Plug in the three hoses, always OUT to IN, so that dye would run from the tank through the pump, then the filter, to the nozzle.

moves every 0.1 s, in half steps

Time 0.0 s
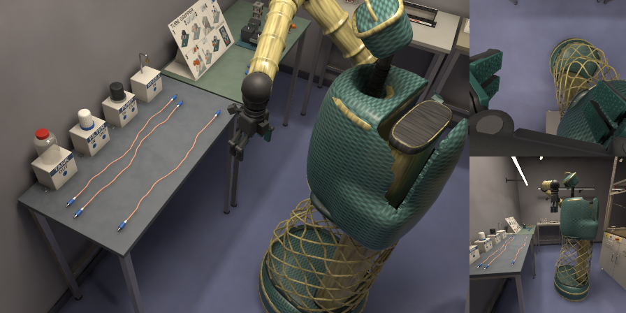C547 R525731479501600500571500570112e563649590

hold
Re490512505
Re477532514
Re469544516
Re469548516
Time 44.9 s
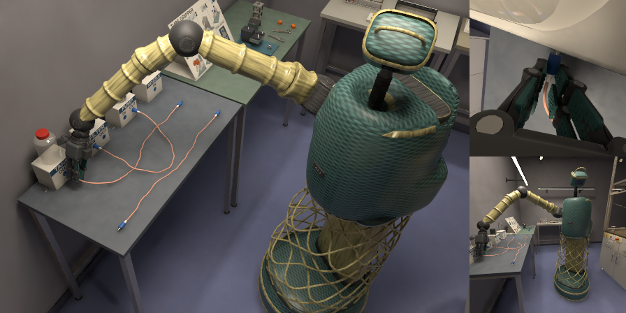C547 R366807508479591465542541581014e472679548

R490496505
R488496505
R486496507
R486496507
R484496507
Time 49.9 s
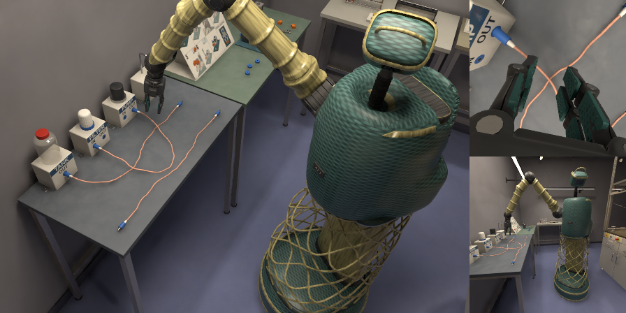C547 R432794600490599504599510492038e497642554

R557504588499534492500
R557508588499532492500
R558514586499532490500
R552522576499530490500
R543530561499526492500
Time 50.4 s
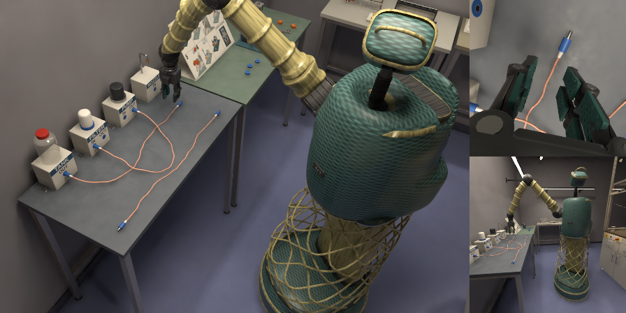C547 R448797623499600504592502462038e495645562

R527532538500518496500
R513526517500510498500
R504514504
hold
R502498498
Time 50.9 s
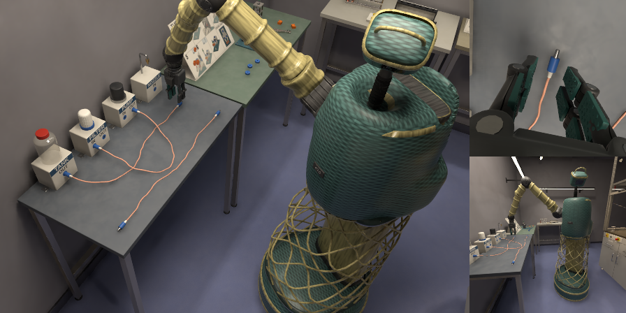C547 R451803628502600503589500454038e492649566

hold
hold
R500502498500500500497
R501512490
R503526484500500500495
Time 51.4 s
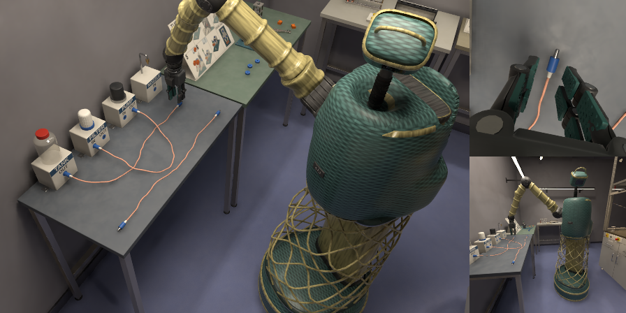C547 R452804628502600503589500454035e491650566

R501538484
R501542488500498500500
R502538494
R502528498
R502514500
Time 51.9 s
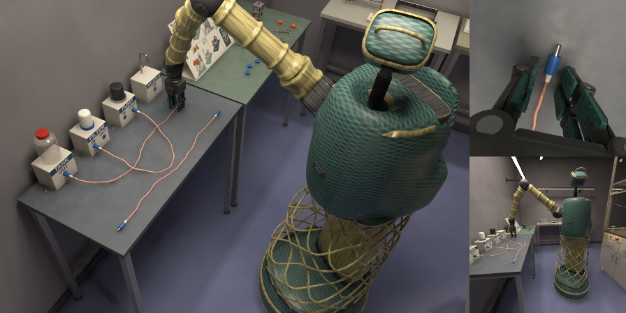C547 R452815625502600504589500454032e487655569

hold
R502500498500500500497
R500500498500500500469
hold
hold
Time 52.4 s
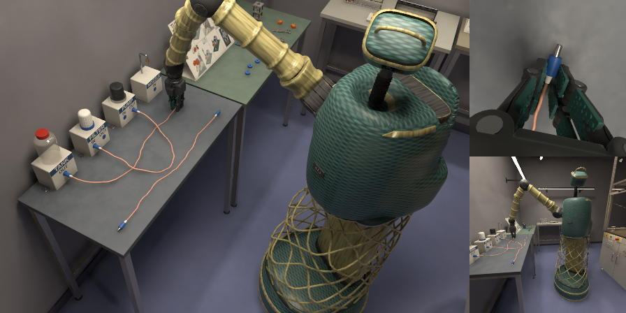C547 R452815625502600503589500454014e487656569

hold
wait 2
R500482500500494500500
R500466498500486500500
R495458488500478500500
R487460481500474500500
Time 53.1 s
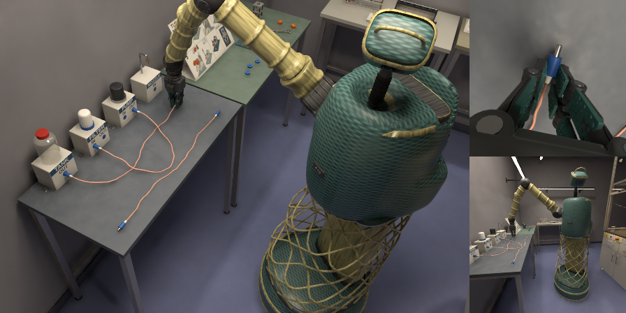C547 R451811625502600503592500461014e490651568

R478464474500468500500
R474470468500464500500
R473474466500464500500
R473474466500466500500
R473474466500464500500
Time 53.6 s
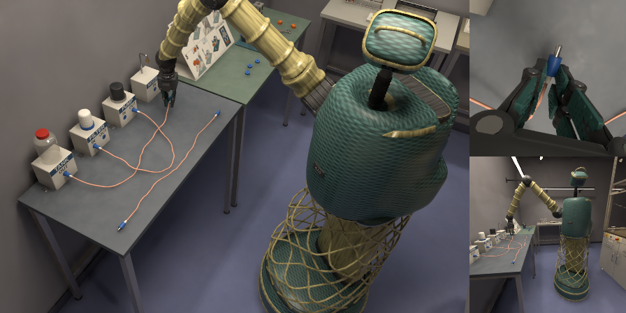C547 R444801616501600504600500495014e494646564

R473478464500464500500
R473482464500464500500
R471484464500464502500
R469488462500464502500
R469492462500464500500
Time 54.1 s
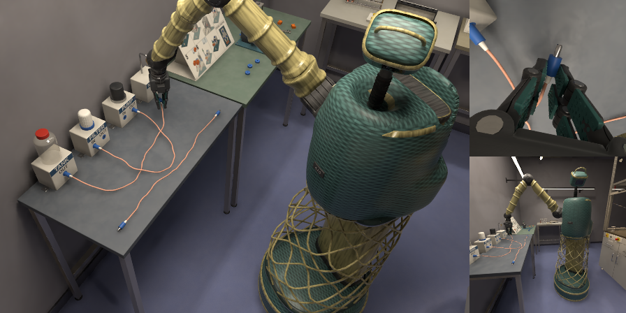C547 R437797608499600504596500526014e497643562

R469498460500464500500
R471502460498464500500
R471504460498464500500
R469506460500464500500
R469510462500466502500
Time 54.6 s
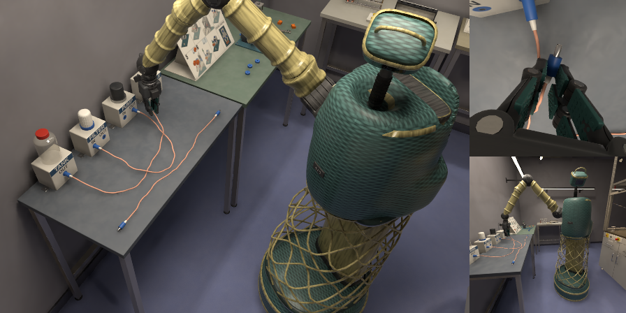C547 R427798596498600503580500561014e495645562

R469512460500464502500
R471514464500464500500
R470516468500464500500
R468518474500468500500
R471520482500472502500
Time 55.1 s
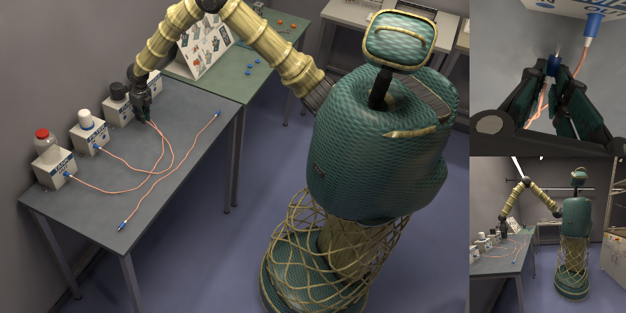C547 R418802587498600502555499583014e491650564

R475520492498480502500
R482516499498486502500
R492508503
hold
R502496498502500500500
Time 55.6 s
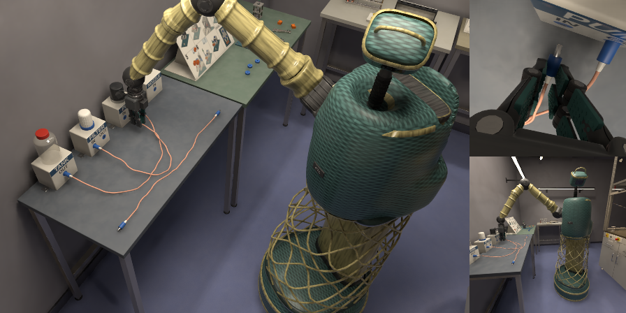C547 R414806587496600501545501589014e489654568

hold
hold
R500500500
R496500500
R492498501
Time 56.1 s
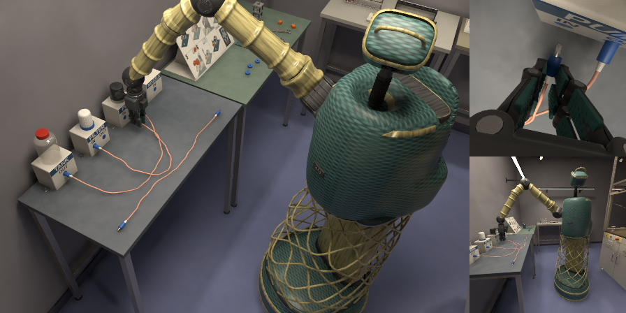C547 R414806587497600502545500589014e488654567

R492498501
R492498501
R492498503
R492498503
R492498503
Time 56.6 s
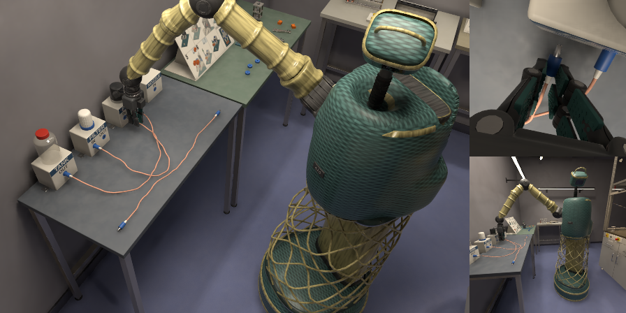C547 R411806588497600502545500589014e487655567

R490498503
R492498503
R492498503
R492498503
R492498503
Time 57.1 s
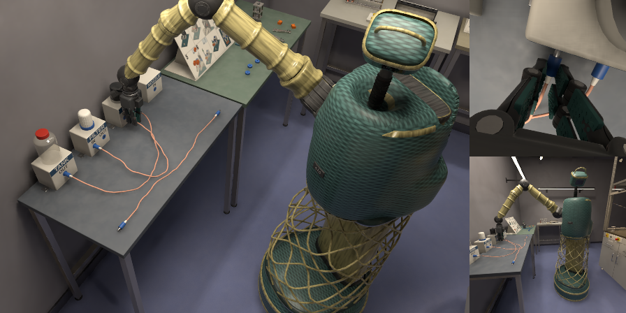C547 R409806589497600502545500589014e486657567

R490498503500500500500
R488496505
R486496507
R486496505
R488496505
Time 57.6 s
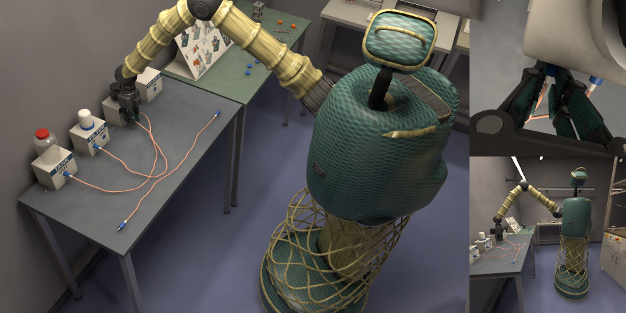C547 R407806590499600501545500589014e485658568

R486496505
R482496507
R480496507
R484496507
hold
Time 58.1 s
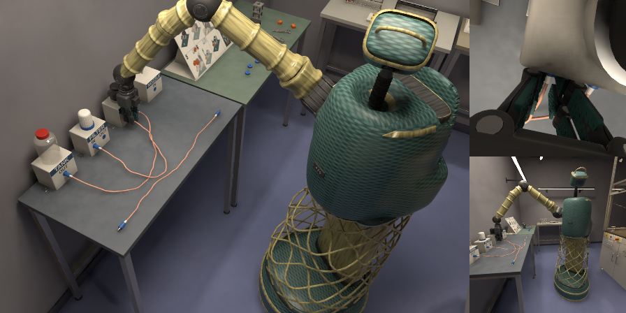C547 R406806590499600501545500589014e485659569

R492496503
R496496500
R500496498
R502496498
R504496498
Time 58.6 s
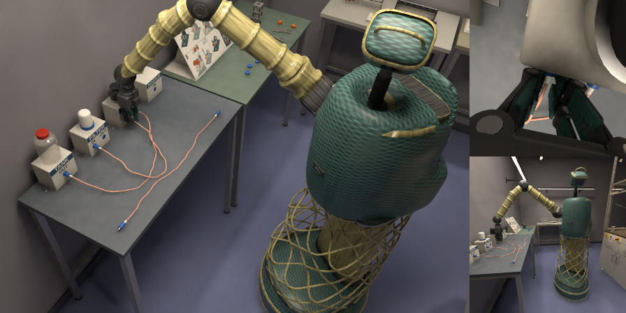C547 R406806590498600501546500589014e485659568

hold
hold
R502498498
hold
hold
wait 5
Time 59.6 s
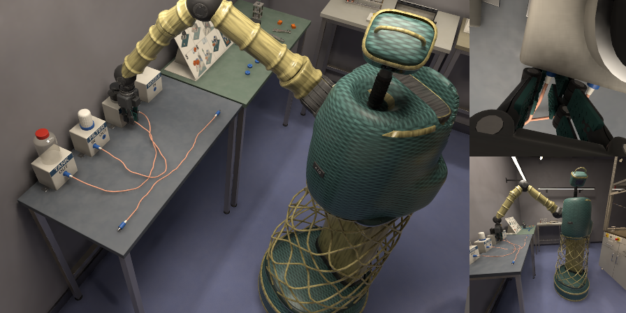C547 R406806590497600502546500589014e485658568

R502498498500500500523
hold
hold
hold
R500494500
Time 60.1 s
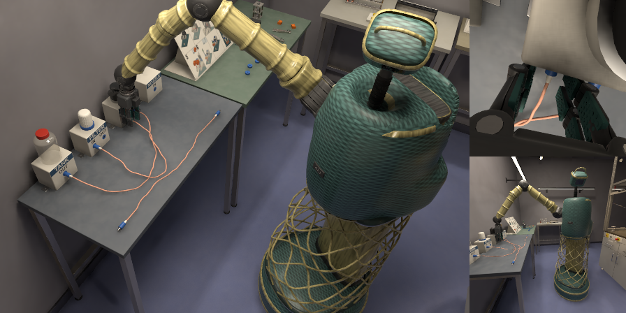C547 R406806590497600502546500589037e485658568

R502476500500498500500
R505458492500496500500
R510452467500488500500
R510456441500478500500
R512470415500470500500
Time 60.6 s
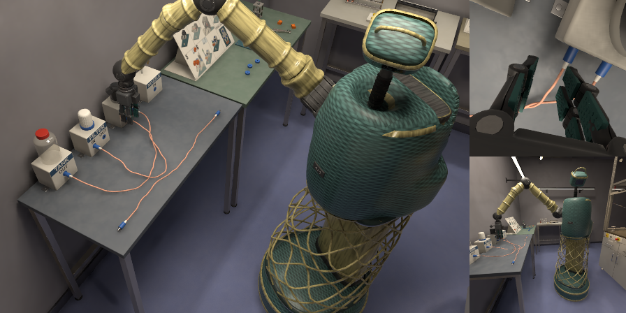C547 R407796581497600501534500594037e490651565

R515484401500466500500
R516492393500462500500
R516494393500462500500
R516494393500462500500
R514496393500462500500
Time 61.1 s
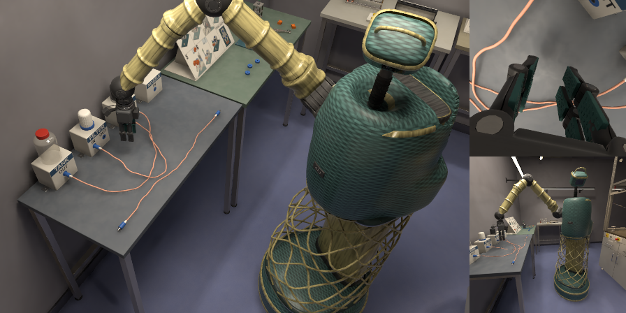C547 R410794552496600500499500600037e493647554

R516500395500464500500
R516500395500464500500
R514498395500462500500
R514498393498462500500
R516500391498462500500
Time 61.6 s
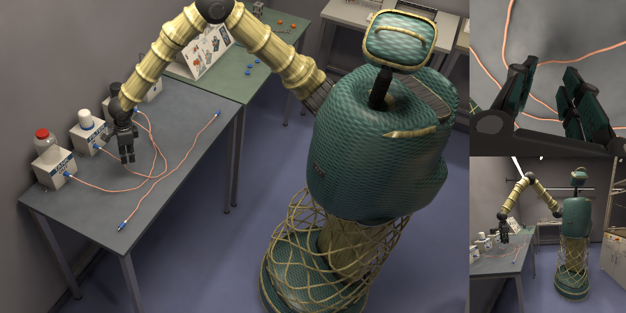C547 R414794522497600499463500593037e493646543

R516498393500462500500
R514498395500464500500
R516500393498462500500
R516502393498462500500
R514502395500462500500
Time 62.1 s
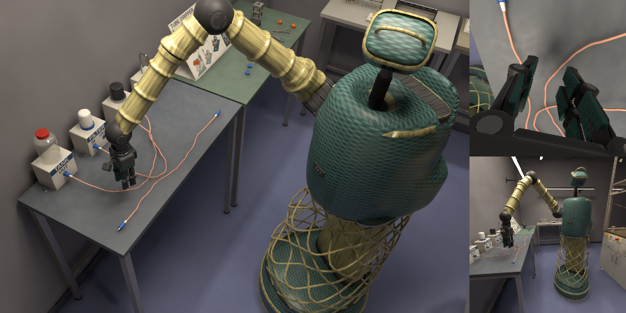C547 R417794493497600498433499574037e493648531

R514506395500464500500
R517514397498464500500
R513520409498466500500
R511528425498470500500
R506532451500478500500
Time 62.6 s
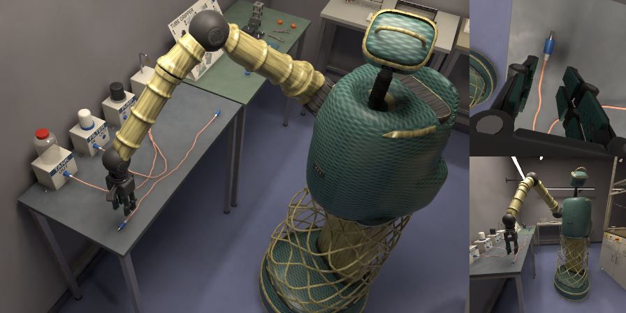C547 R420800468498600497413500549037e490655520

R504530478500488500500
R501514492
hold
R500498500498500500500
hold
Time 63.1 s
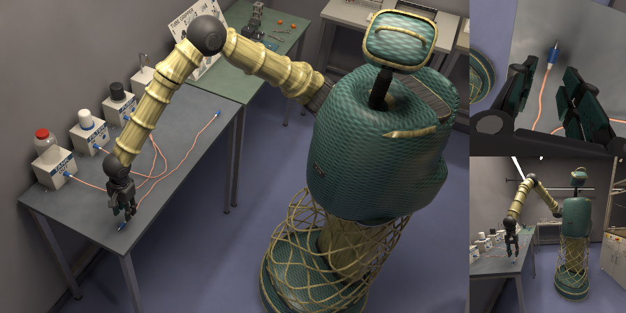C547 R420803467498600497411500546037e488658518

R500504500500500500497
R500518500
R498532498500500500497
R496542498
R498546500
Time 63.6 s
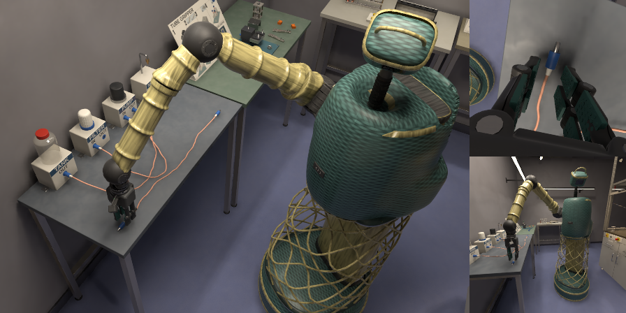C547 R419810466499600497411500546032e486662517

R500538500
R502526498
R502512498
R500504500500502500497
R500500500500502500468
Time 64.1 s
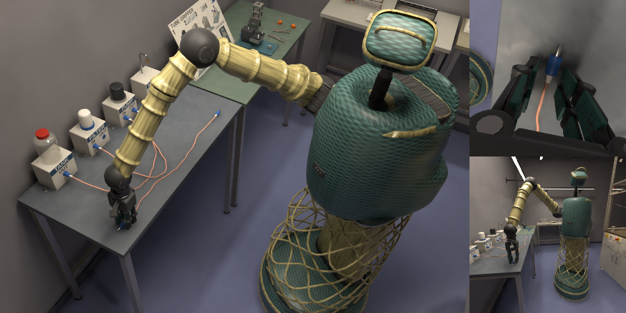C547 R420815466499600497412500547027e484666515

hold
R500500500
hold
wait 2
R500480500500504500500
R500462502500512500500
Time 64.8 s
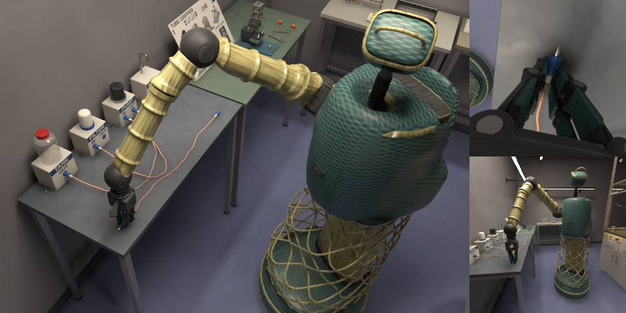C547 R419814466499600497412500548014e484665515

R502454504500522500500
R503456508500530500500
R499460508500534500500
R497464508500536500500
R497466510500538500500
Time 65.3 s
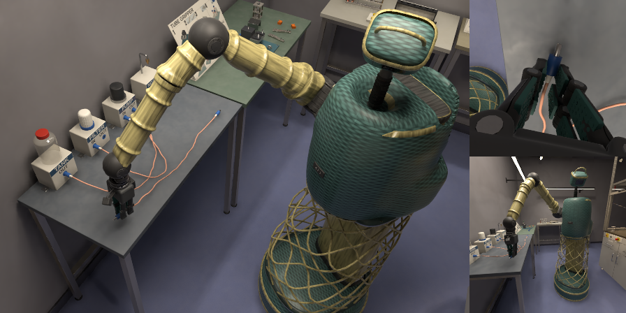C547 R419803468497600497429500571014e491657513

R497466512500538500500
R497466514502536500500
R497466516502536498500
R497468518500538498500
R496468522500538500500
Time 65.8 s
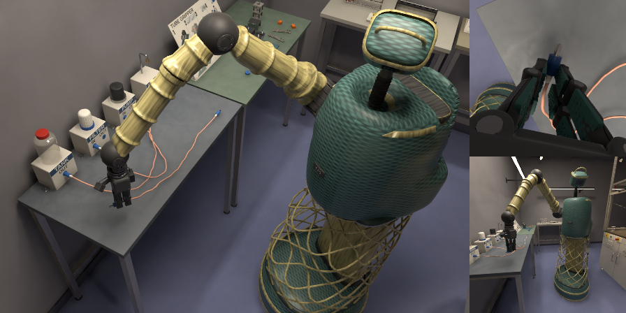C547 R418793473497600499459500591014e497651510

R496468526500538500500
R494468531500538500500
R491470539500536500500
R487474547500536500500
R483478567500536500500
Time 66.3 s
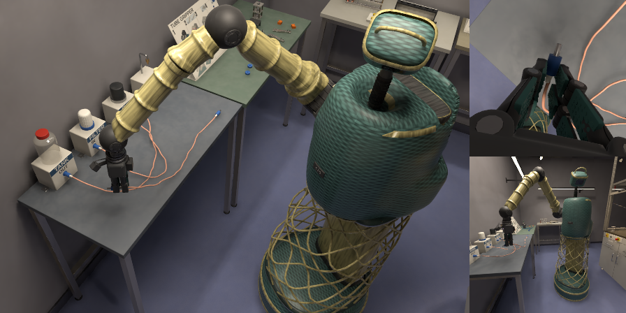C547 R416785483496600499494500600014e502645510

R480482584502534500500
R479490598502528500500
R478496606500522500500
R476500606500520500500
R474500606500520500500
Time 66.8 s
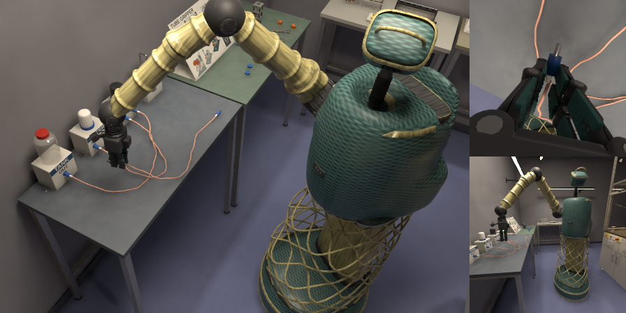C547 R411783509497600500520500598014e500643521

R473502604502520500500
R476504606502520500500
R475516604502518500500
R477530602500518500500
R478552590500514500500
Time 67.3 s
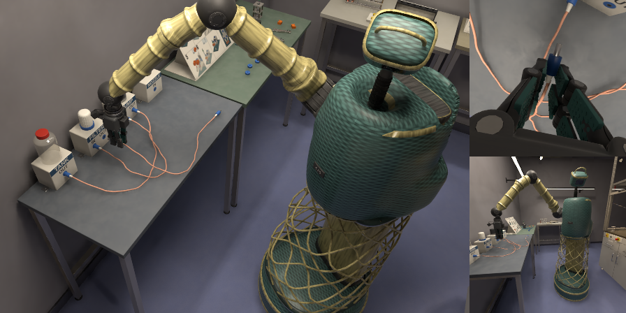C547 R405785536497600501536500593014e494646536

R480568578502512502500
R478572562502510502500
R479566548500506502500
R480548532500504502500
R483530517
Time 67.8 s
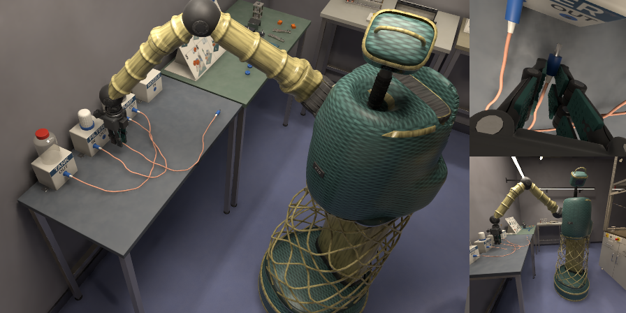C547 R399804555497600501545500589014e483659544

R490514505
hold
hold
R502498500
hold
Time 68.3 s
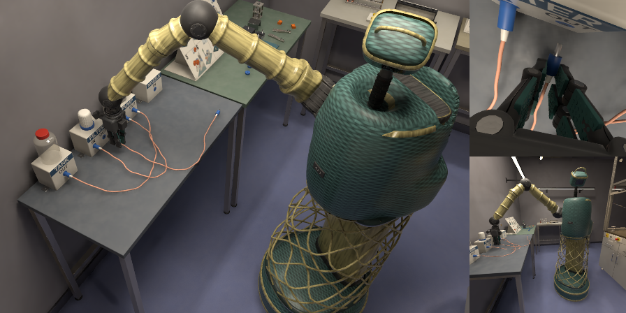C547 R397806556497600502545500589014e482661545

R496500500
R494498502
R492498503500502500500
R492498503
R490498503
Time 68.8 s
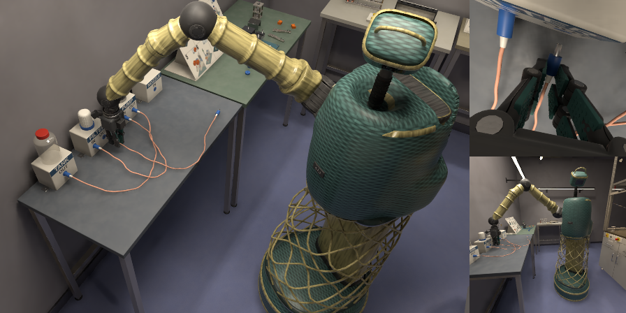C547 R396806557497600502546500589014e481662545

R490498503
R492498503
R492498503
R492498503
R492498503
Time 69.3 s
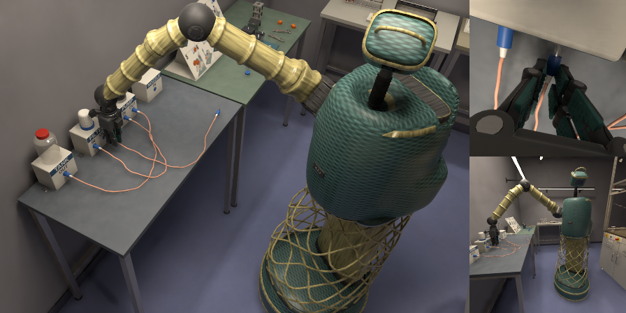C547 R393806557497600502546500589014e480663546

R492498503
R494500504
R492498505
R490498505
R486500505
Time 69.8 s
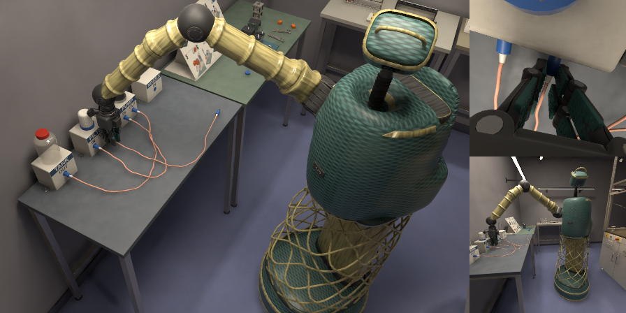C547 R391806558497600501545500589014e479665546

R486500505
R488498505
R484498507
R483500509
R481500509
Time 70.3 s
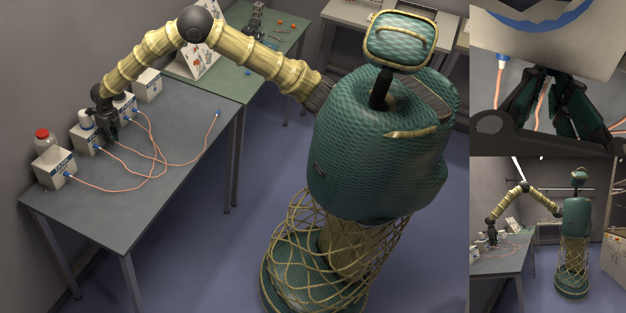C547 R390806559498600501546500589014e478666547

hold
hold
R490500505
R494500502
R498500500
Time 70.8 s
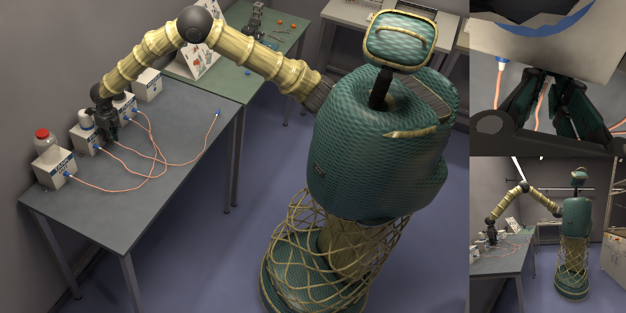C547 R390806559498600501546500589014e478666547

R502498500
R502498500
hold
hold
R504498500
hold
hold
R502498500
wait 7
